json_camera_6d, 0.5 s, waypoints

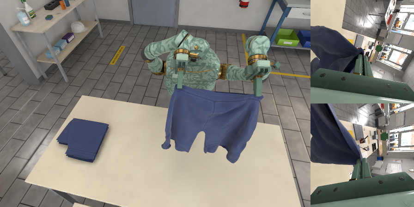R 101 -71 761, -10 98 -19, -7 -20 -98, 4. L 406 -38 726, -9 98 -18, -9 -18 -98, 3. Base. Camera 1106, -3 -66 -75
{"right": {"position": [0.101, -0.071, 0.761], "rotation": [0.992, 0.082, -0.091, -0.073, -0.200, -0.977], "gripper": 0.004}, "left": {"position": [0.406, -0.038, 0.726], "rotation": [0.993, 0.070, -0.100, -0.085, -0.185, -0.979], "gripper": 0.003}, "base": [0.000, 0.000, 0.000]}

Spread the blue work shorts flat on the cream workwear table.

{"right": {"position": [0.101, -0.072, 0.761], "rotation": [0.992, 0.082, -0.091, -0.073, -0.203, -0.976], "gripper": 0.001}, "left": {"position": [0.407, -0.039, 0.726], "rotation": [0.993, 0.070, -0.099, -0.085, -0.188, -0.979], "gripper": 0.001}, "base": [0.000, 0.000, 0.000]}
